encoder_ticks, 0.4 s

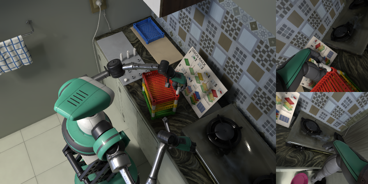R joints 122 105 -77 132 -101 100 -130, 341 -429 1143, 1 1 -100, 86 -51 0, 96, tips 15 -12 123, 21 106 124, 4 106 125, -13 107 122, -28 104 102. L joints 104 -4 -63 59 66 -83 24, 563 -150 1168, 1 1 -100, -80 60 0, 13, tips 15 -34 124, 23 -61 125, 6 -62 125, -10 -43 56, -22 -42 51. Torso joints 253. Base. Camera -124 -688 2438, 32 44 -84, 80 -60 -1
3433,3248,1171,3547,901,3186,574,96,15,-12,123,21,106,124,4,106,125,-13,107,122,-28,104,102,3229,2003,1331,2725,2801,1103,2318,13,15,-34,124,23,-61,125,6,-62,125,-10,-43,56,-22,-42,51,253,0,0,2048

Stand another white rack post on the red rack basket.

3432,3247,1170,3548,901,3186,575,96,15,-12,123,21,106,124,4,106,125,-13,107,122,-28,104,102,3219,2015,1326,2745,2796,1116,2327,0,17,-49,119,22,-53,123,5,-55,122,-10,-44,56,-21,-42,51,253,0,0,2048
